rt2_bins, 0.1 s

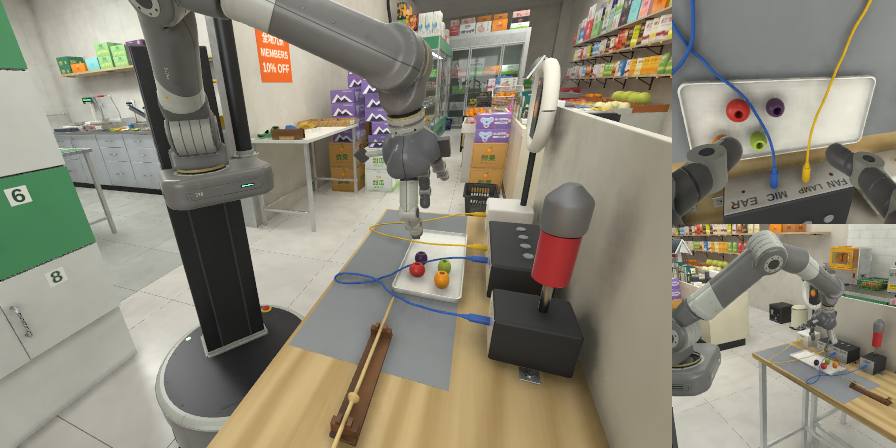R 590 314 929, -7 29 -95, -55 78 28, 70, tips 0 -48 174, 30 124 157, 0 46 177, -30 123 158. Camera 1009 -114 1159, -80 45 -39, 51 86 -6

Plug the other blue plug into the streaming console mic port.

1 128 128 128 128 128 128 137 128 128 128 128 128 128 128 128 128 128 128 128
